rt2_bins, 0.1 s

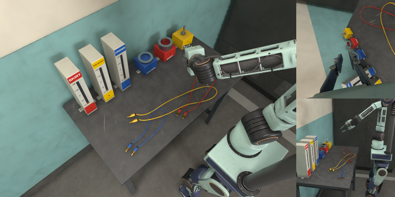R 452 -48 412, 66 -53 -54, -53 19 -83, 26. Base. Camera 83 503 1054, 40 -34 -85, -66 -75 -1

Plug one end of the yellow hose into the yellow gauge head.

0 130 120 117 142 123 115 207 128 128 128
